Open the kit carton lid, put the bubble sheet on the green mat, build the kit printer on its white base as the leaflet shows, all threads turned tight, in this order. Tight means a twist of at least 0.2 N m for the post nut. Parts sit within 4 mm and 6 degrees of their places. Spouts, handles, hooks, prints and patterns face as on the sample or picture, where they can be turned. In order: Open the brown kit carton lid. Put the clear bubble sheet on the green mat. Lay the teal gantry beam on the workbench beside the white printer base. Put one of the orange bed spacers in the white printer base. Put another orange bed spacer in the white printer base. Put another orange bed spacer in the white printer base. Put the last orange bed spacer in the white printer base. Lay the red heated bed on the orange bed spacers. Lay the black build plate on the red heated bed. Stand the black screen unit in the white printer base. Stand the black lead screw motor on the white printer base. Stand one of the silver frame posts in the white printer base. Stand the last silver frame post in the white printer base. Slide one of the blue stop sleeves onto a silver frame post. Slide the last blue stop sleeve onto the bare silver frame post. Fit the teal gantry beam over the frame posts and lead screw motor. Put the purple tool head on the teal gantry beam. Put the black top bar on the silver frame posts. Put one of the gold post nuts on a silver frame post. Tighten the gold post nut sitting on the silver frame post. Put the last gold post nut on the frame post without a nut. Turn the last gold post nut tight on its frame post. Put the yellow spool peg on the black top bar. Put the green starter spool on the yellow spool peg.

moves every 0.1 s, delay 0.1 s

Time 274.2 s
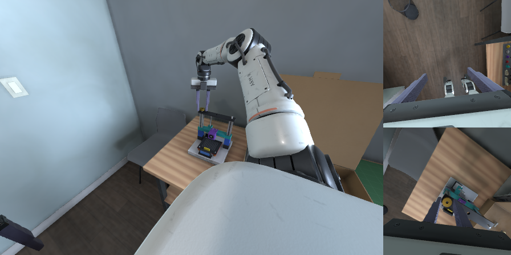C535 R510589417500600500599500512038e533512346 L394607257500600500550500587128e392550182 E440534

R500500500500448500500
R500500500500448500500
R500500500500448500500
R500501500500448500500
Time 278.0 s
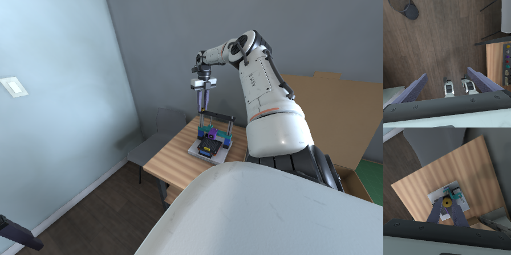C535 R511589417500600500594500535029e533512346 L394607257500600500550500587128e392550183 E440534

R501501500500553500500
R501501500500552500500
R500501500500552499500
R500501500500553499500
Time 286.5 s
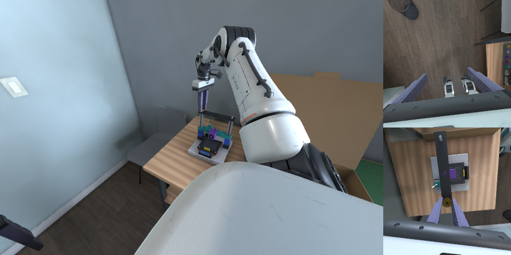C535 R510589417500600501431500427038e521508344 L394607257500600500550500587128e392550182 E440534

hold
hold
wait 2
R500500500500478500500
R500500500500456500500
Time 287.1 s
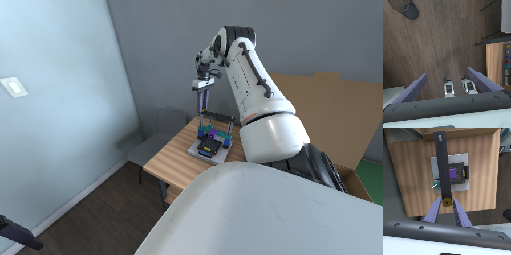C535 R510589417500600501431500427038e521508344 L394607257500600500550500587128e392550182 E440534

R500500500500448500500
R500500500500448499500
R500500500500448499500
R500500500500447500500
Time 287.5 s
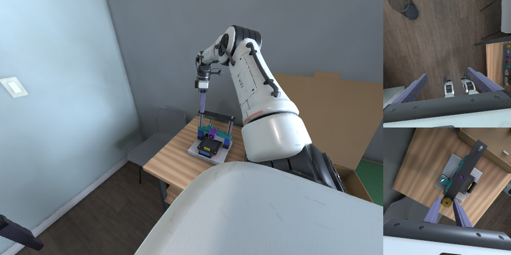C535 R511589417500600500498500400038e525509345 L394607257500600500550500587128e392550182 E440534

R500500500500447500500
R500500500500448500500
R500500500500448500500
R500500500500448500500e504502502
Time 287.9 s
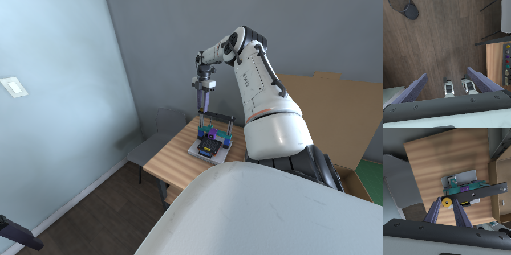C535 R511589417500600500571500429038e529510345 L394607257500600500550500587128e392550182 E440534

R500500500500448500500
R499500500500447500500
R500500500500447500500
R500500500500448500500
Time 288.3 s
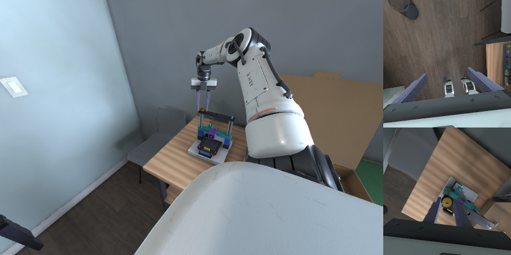C535 R510589417500600500600500502038e532511346 L394607257500600500550500587128e392550182 E440534

R500500500500448500500
R500500500500448500500
R500500500500448500500
R500500500500447500500
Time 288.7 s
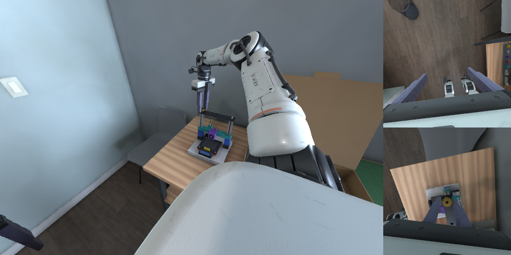C535 R511589417500600501568500573038e535513346 L394607257500600500550500587128e392550182 E440534

R500501500500447499500
R500500500500448499500
R500500500499448500500
R500500500499448500500
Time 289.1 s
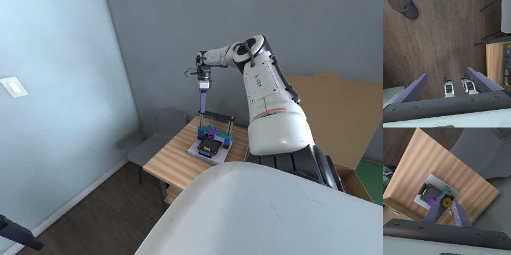C535 R511589417500600501494499600038e537515347 L394607257500600500550500587128e392550182 E440534

R500500500500448500500
R500501500500447500500
R500500500500447500500
R500500500500451500500
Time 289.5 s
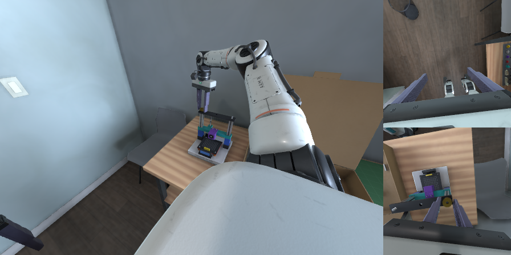C535 R510589417500600500424500565038e539517348 L394607257500600500550500587128e392550182 E440534

R500500500500470500500
hold
hold
R500500499500500500480
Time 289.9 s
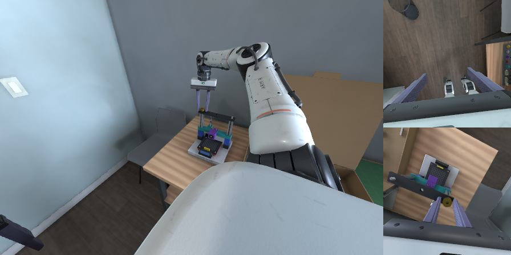C535 R511589417500600500403500523038e540518348 L394607257500600500550500587128e392550182 E440534

hold
R500500500
hold
hold
